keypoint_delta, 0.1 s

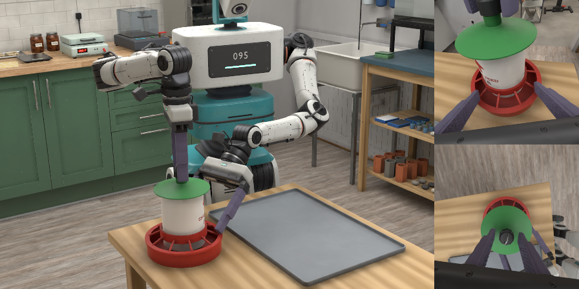R -99 506 1320, 0 100 0, -21 0 98, 51. L -64 652 1363, -49 63 -60, -77 0 64, 124. Base. Camera 708, -1 32 95, 100 3 0

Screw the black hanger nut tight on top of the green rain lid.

R500500499502500495500500505 L501503500500502500500502500
